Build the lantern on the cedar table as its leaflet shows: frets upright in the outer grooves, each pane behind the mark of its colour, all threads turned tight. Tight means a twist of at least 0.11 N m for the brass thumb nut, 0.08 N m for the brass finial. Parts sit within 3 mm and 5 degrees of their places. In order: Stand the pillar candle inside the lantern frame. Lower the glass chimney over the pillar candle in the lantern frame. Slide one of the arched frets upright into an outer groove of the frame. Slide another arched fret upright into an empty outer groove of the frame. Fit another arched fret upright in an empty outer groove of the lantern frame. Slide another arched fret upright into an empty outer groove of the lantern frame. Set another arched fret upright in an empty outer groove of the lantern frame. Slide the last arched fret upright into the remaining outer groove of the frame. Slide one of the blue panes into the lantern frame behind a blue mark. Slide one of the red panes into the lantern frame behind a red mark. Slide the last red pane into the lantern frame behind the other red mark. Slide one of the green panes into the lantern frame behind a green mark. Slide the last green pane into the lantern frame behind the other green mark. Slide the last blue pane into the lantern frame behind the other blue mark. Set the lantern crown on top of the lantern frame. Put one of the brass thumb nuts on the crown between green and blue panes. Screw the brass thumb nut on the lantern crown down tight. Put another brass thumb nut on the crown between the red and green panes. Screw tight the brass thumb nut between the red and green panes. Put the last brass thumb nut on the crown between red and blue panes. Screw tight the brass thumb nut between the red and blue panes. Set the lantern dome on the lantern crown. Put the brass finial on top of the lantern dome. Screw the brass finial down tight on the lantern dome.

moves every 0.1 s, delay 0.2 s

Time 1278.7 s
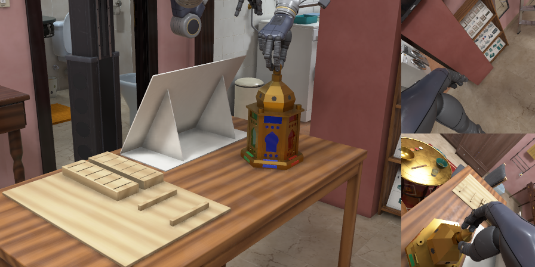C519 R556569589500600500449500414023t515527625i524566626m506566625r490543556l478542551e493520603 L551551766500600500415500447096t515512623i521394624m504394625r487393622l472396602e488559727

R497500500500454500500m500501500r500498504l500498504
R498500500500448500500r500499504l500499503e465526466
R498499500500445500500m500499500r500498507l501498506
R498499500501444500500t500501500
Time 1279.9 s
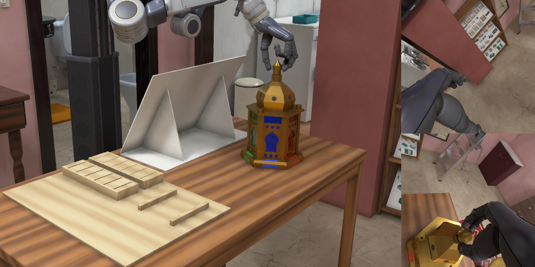C519 R556570589499600499598501521027t515526625i524568626m506568626r490541566l478539559e457536568 L551551766500600500415500447096t515512623i521394624m504394625r487393622l472396602e488559727

R500498500501450500500
R500498500501451499500i500499499
R499498500501453499500
R499499500501456500500
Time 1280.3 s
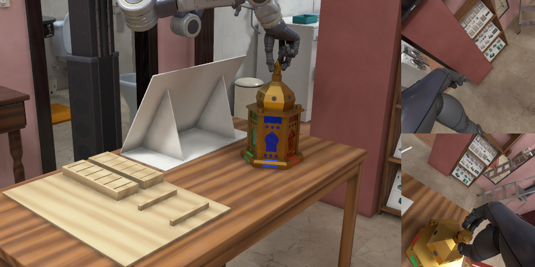C519 R556570589500600499559501581026t515526625i524568626m506568626r490541566l478539559e467526567 L551551766500600500415500447096t515512623i521394624m504394625r487393622l472396602e488559727

R499499500500463500500
R499498501500473500500
R498499500500486500500
hold
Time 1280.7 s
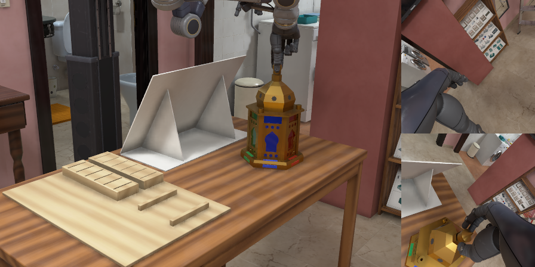C519 R556569589500600500508500600026t515526625i524567625m506568626r490541566l478539559e483514575 L551551766500600500415500447096t515512623i521394624m504394625r487393622l472396602e488559727

hold
hold
Rt500507500i500496501m500495500
hold
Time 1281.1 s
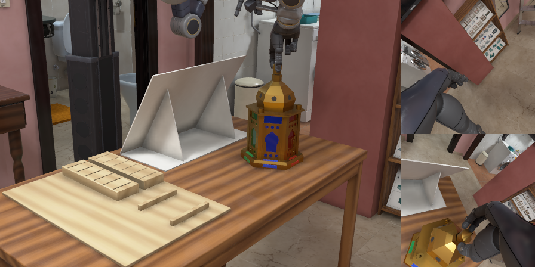C519 R556569589500600500504500600026t515526625i524567625m506568626r490541566l478539559e485513576 L551551766500600500415500447096t515512623i521394624m504394625r487393622l472396602e488559727

Ri500495500m500494500
Rt500501499i500495499m500500499
Rt500508498i499496499m500497499r500500499
Rt501513496i499495498m500495497r500500497l501500498
R498499500500503500500t501516496i498494498m500493498
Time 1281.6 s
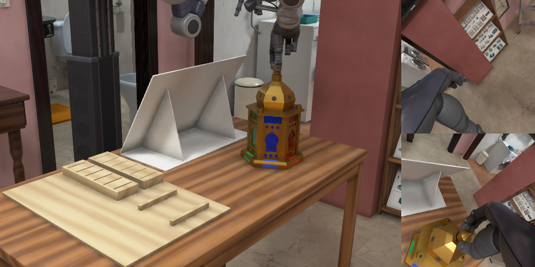C519 R556569589500600500504500600020t515529625i525563626m506565626r490541566l478539559e485513576 L551551766500600500415500447096t515512623i521394624m504394625r487393622l472396602e488559727

R499499500500516500500t501511497i499495498m500495498r500500497l501500497e482512486
R499499500500531500500r500500497
R497500499500542500500i499495499l500500498
R497500499500549499500r500500497l500500498
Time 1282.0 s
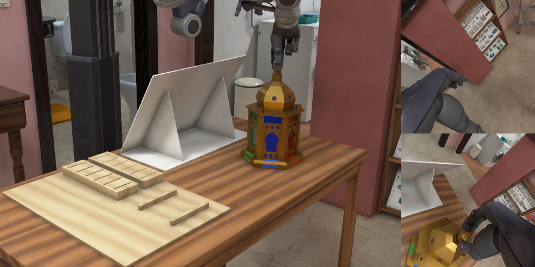C519 R556570589499600500527501596019t515530625i524563625m506565625r490541562l479539556e477518571 L551551766500600500415500447096t515512623i521394624m504394625r487393622l472396602e488559727

R498500500500551499500
R499499501500551499500t501512497i499493498m500493498r500500497l500501498e469529502
R499499501500550500500t501514497l500501498
R499499500500549500500t501514496r499501497l500501498
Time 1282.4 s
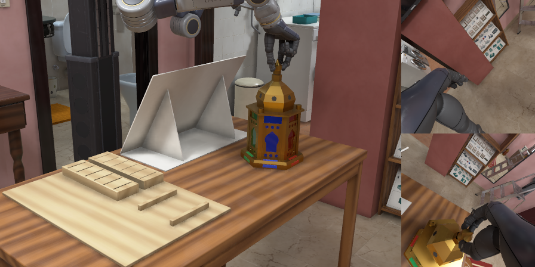C519 R556570589500600499585501552019t515530625i524564626m506565626r491540560l479540554e460533567 L551551766500600500415500447096t515512623i521394624m504394625r487393622l472396602e488559727

R499500500500550499500l500501498
R499500500500551499500
R499499500500552500500
R499499499500553500500t502513496m499492497r500502499l500501499
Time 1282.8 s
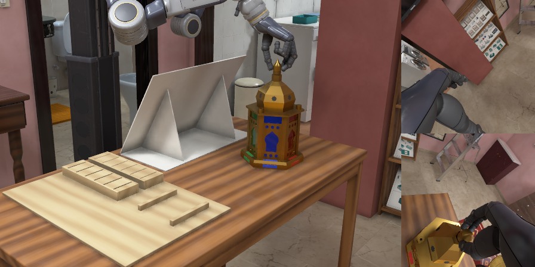C519 R556570589500600500598500480018t514531625i524563626m507565626r490541557l478541551e457540573 L551551766500600500415500447096t515512623i521394624m504394625r487393622l472396602e488559727

R499499499499554500500
R499499499499554501500e539486524
R499499499500554501500
R499499499500554500500
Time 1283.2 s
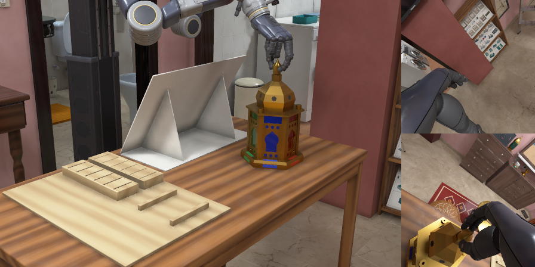C519 R556570589500600501555500416018t515531625i524563626m506565626r490543556l478542551e470539584 L551551766500600500415500447096t515512623i521394624m504394625r487393622l472396602e488559727

R498499500499553500500
R498499500499552500500
R498499499500547500500
R498499500500540500500
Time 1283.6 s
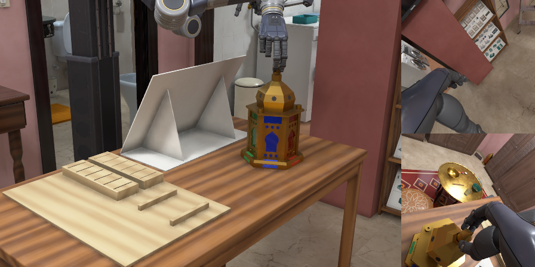C519 R556570589500600500478500402018t515530625i524563626m506565626r490543556l478542551e486529598 L551551766500600500415500447096t515512623i521394624m504394625r487393622l472396602e488559727

R498499500500530500500
R497499500500515500500
hold
hold
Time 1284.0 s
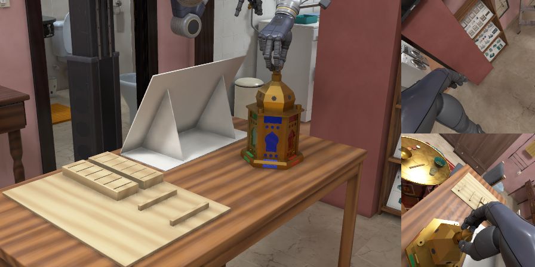C519 R556570589500600500438500421018t515530625i524563626m506565626r490543556l478542551e495516607 L551551766500600500415500447096t515512623i521394624m504394625r487393622l472396602e488559727

hold
hold
R498499499500499500500t501508498i499496499m500496499
R498499499500498500500t500501500i500499500m500499500
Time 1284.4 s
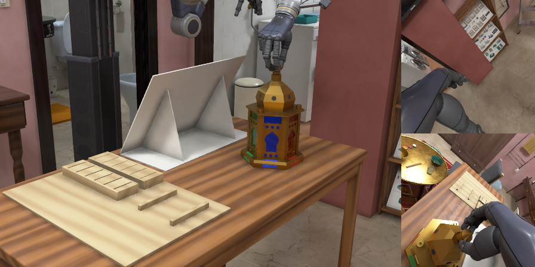C519 R556570589500600500438500421018t515530625i524563626m506565626r490543556l478542551e495516607 L551551766500600500415500447096t515512623i521394624m504394625r487393622l472396602e488559727

R498499499500492500500t500499500i500501500m500501500
R497499499500483500500t500498500i500503500m500503500e488518485
R497499499500471499500t500497500i500504500m500504500
R497499499500461500500 L498499499
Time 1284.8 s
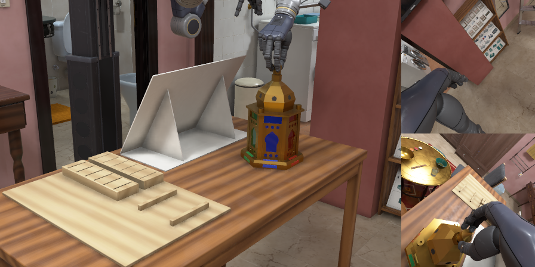C519 R556570589500600500449500414022t515528625i524565626m506566626r490543556l478542551e493521604 L551551766500600500415500447096t515512623i521394624m504394625r487393622l472396602e488559727

R497499500500455500500m500501500
R499499500501449500500
R499500500500445500500t500499500e462523466
R498500500500443500500r500499502l500499501
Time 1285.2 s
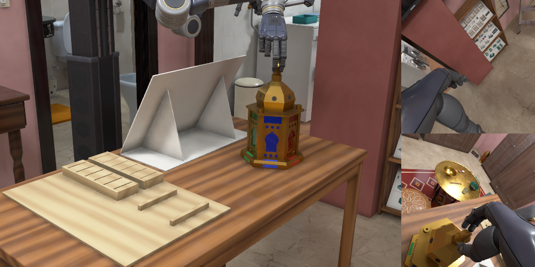C519 R556569589500600500513500401027t515526625i524568626m506569626r490543556l478542551e479534591 L551551766500600500415500447096t515512623i521394624m504394625r487393622l472396602e488559727

R498500500500443500500t500500499r500497503l501497503
R498499500500443500500m500499499r500498506l500498504e464509474
R498499500500444500500i499500499r500499504l501498506
R499499499501446500500
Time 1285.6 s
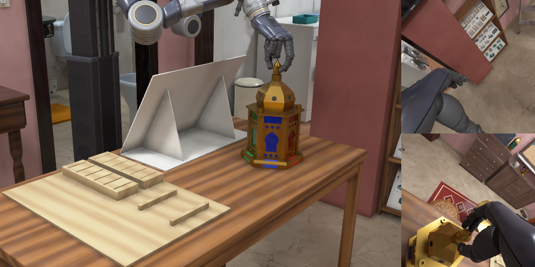C519 R556570589499600499584500445027t515526624i524568626m506568626r490540559l478540553e462541579 L551551766500600500415500447096t515512623i521394624m504394625r487393622l472396602e488559727

R500499499501448500500r500500502l501500504
R500499499501450500500r500500502
R500499499501451500500r500500502l500500502
R500498498502451500500r500500502
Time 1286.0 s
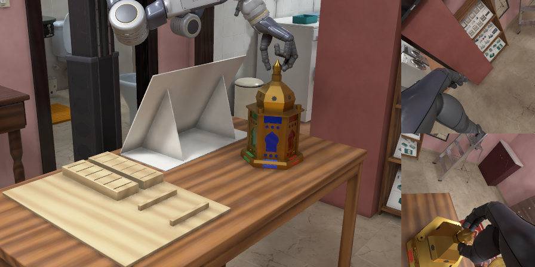C519 R556570589499600499598501521027t515526624i523568625m506568625r490541563l479539558e457538570 L551551766500600500415500447096t515512623i521394624m504394625r487393622l472396602e488559727

R499498499502450500500r500500502
R500498500501451500500r500500502
R500498500501453500500
R500498500501456500500
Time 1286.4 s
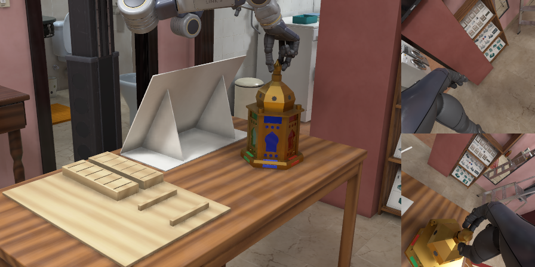C519 R556570589499600499558501581027t515526624i523568625m506568625r490540565l478539560e468527568 L551551766500600500415500447096t515512623i521394624m504394625r487393622l472396602e488559727

R499498501500464500500
R498498501500473499500
R498499500500485499500
R498499500
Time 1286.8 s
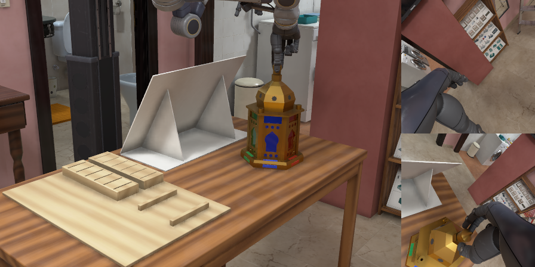C519 R556570589500600500508500600027t515526624i523568625m506568625r490540566l478539560e483515576 L551551766500600500415500447096t515512623i521394624m504394625r487393622l472396602e488559727

hold
hold
Rt500504500i500497500m500496500
hold
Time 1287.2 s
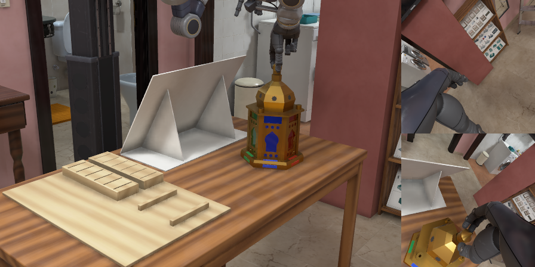C519 R556570589500600500503500600027t515526624i523568625m506568625r490540566l478539560e485513577 L551551766500600500415500447096t515512623i521394624m504394625r487393622l472396602e488559727

Rt500504500i500497500m500496500
R498499500t500499500i500496500m501500500
Rm500501500
Rt500501500i500501500m500499500
Rt500506499i500499499m500497499r500500499l501500499
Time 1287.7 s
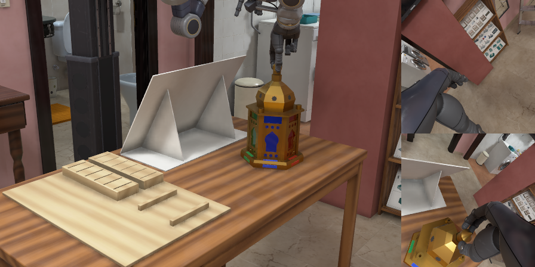C519 R556570589500600500504500600022t515527624i524564625m506565625r490540566l478539560e485513577 L551551766500600500415500447096t515512623i521394624m504394625r487393622l472396602e488559727

Rt500509498i499498499m500495498r500500497l501500497
R498499500500503500500t500505499i500499500m500497499
R498499500500516500500t500505499i500498500m500497499r500500497e483512486
R498500499500530500500t501507499m500496499r500500497l500500498
R497500499500541500500i499497499l501500498
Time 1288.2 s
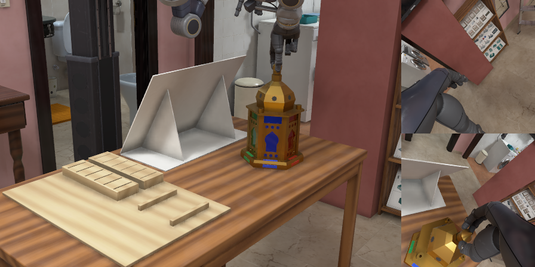C519 R556570589500600499514501599020t515529624i524565625m506565625r490540563l479539557e481516574 L551551766500600500415500447096t515512623i521394624m504394625r487393622l472396602e488559727

R497500499500547500500t501508498i499496499m500495498r500500497l501501498
R498500500500549499500t501509498i499495499m499494498r500500497l501501498e460529490
R498500500500550499500t501510497m499493498l500500498
R498500500500549499500r500501497l500500498
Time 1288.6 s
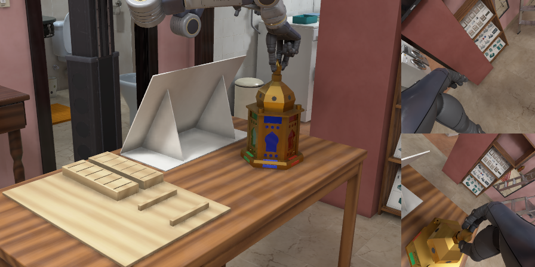C519 R556570589499600499572501570019t515530624i524564625m506565625r490540560l479540554e464529567 L551551766500600500415500447096t515512623i521394624m504394625r487393622l472396602e488558727

R499500500500549500500
R499500500501549500500l500501499
R499499500500550499500
R499499500500552500500r499501499l500501499
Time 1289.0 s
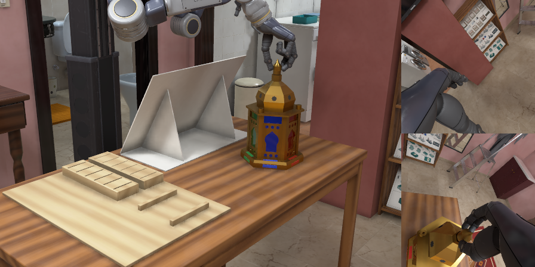C519 R556570589499600500600501503019t515530624i524564625m506564625r490541557l479540552e456538570 L551551766500600500415500447096t515512623i521394624m504394625r487393622l472396602e488559727

R499499500500553500500e524501520
R499499500499554500500
R499499499499554500500
R499499499500554500500e541484528
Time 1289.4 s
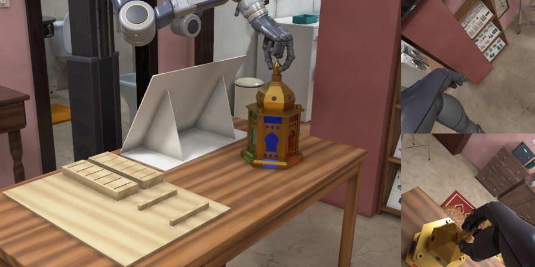C519 R556570589500600501573500432019t515530624i524564625m506564625r490542556l478541551e465540579 L551551766500600500415500447096t515512623i521394624m504394625r487393622l472396602e488559727

R499499499500554501500
R498499500500553501500
R498499500499552500500
R499499499499549500500
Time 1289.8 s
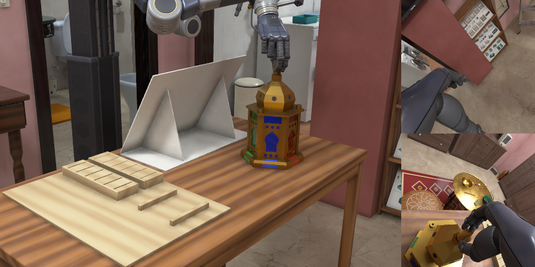C519 R556570589500600501501501400019t515529624i524564625m506564625r490542556l478541551e482532593 L551551766500600500415500447096t515512623i521394624m504394625r487393622l472396602e488558727

R498499500500542500500
R497499500500532500500
R497499499500517500500
hold
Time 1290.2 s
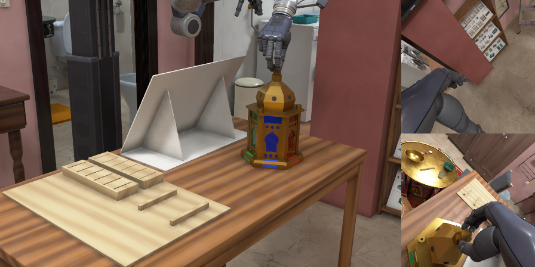C519 R556570589500600500442500418019t515529624i524564625m506564625r490542556l478541551e494518605 L551551766500600500415500447096t515512623i521394624m504394625r487393622l472396602e488559727

hold
R497499500500500500500
hold
R498499500t500507498i500497499m500496498r500501500l500501500
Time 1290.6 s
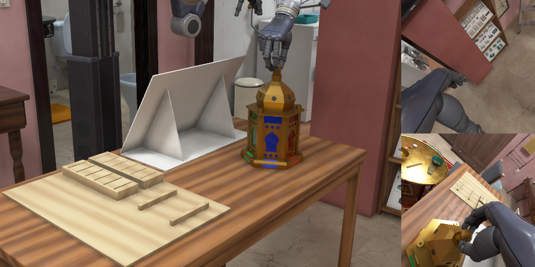C519 R556570589500600500439500421019t515529624i524564625m506564625r490542556l478541551e495516606 L551551766500600500415500447096t515512623i521394624m504394625r487393622l472396602e488559727

Rt500502500i500499500m500499500r500501500l500501500
R498499499500497499500t500499500i500501500m500501500r500499500l500499500
R498499499500490499500t500498500i500503500m500502500r500499500l500499500
R498499499500481500500t500498500m500503500
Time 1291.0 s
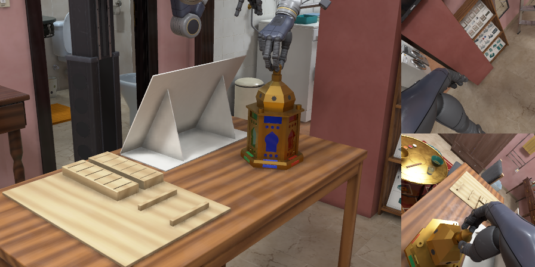C519 R556570589500600500440500420021t515528624i524564625m506564626r490542556l478542551e495517606 L551551766500600500415500447096t515512623i521394624m504394625r487393622l472396602e488558727

R497499499500469500500m500502500e480527476
R497499499500460500500t500499500
R497500500500453500500m500501500r500499502l501500501
R498500500500448500500
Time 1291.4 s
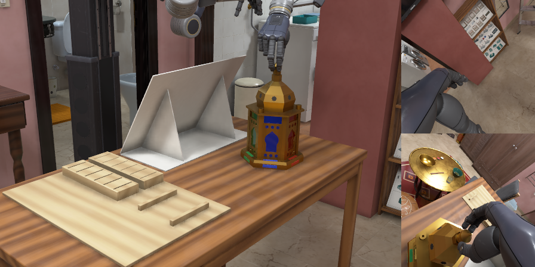C519 R556570589500600500479500402025t515526624i524567625m506567626r490541556l478541551e486528597 L551551766500600500415500447096t515512623i521394624m504394625r487393622l472396602e488559727

R498500500500445500500l501500502e461521466
R498499500500443500500r500500503
R498499500500443500500i500501500r500500504l501498503
R499499500500443500500r500499504l500499505e465507474
